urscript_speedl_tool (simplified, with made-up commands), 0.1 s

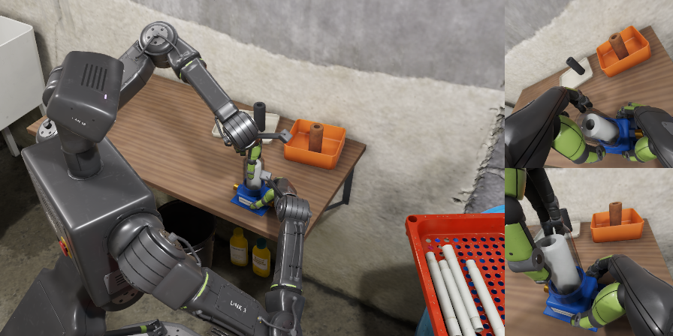R 18 1035 1039, -60 69 40, 54 -2 84, 63, tips 16 4 126, 24 83 126, 6 83 125, -10 43 56, -22 42 51. L -8 927 1051, 0 100 0, -12 0 -99, 66, tips 15 -6 124, 24 -87 125, 6 -88 125, -10 -40 66, -22 -40 59. Base. Camera 1063, -1 67 74, 100 1 0

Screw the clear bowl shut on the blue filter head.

right: speedl(in_tool([0.000, 0.000, 0.000, 0.00, 0.00, 0.00]), a=5)
right: rq_move(127)
right: set_thumb([0.000, 0.000, 0.000])
right: set_index([0.000, 0.000, 0.000])
right: set_middle([0.000, 0.000, 0.000])
right: set_ring([0.000, 0.000, 0.000])
right: set_little([0.000, 0.000, 0.000])
left: speedl(in_tool([0.000, 0.000, 0.000, 0.04, -0.03, -1.92]), a=5)
left: rq_move(80)
left: set_thumb([0.000, 0.000, 0.000])
left: set_index([0.000, 0.000, 0.000])
left: set_middle([0.000, 0.000, 0.000])
left: set_ring([0.000, 0.000, 0.000])
left: set_little([0.000, 0.000, 0.000])
set_base([0.000, 0.000, 0.00])
